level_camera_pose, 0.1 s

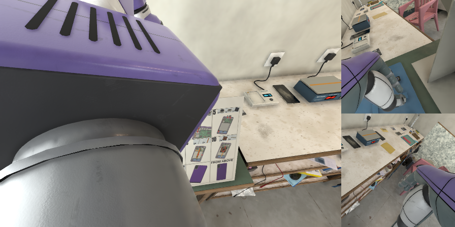R 291 131 16, 0 100 0, 94 0 34, 96, tips 15 -12 123, 21 106 124, 4 106 125, -13 107 122. L 79 465 372, 3 96 -27, -99 0 -13, 0, tips 15 -36 124, 16 -56 125, 6 -44 73, -10 -40 65. Base. Head 70 50. Camera 1385, 0 76 65, 100 0 0
R573533254500600500594500534096t500500500i500500500m500500500r500500500 L520616343503596473401500487000t500500500i500500500m500500500r500500500 B500500500 E500500

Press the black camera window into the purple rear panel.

L532618346504596474401500486001t500501500i500498500m500500501r500500501
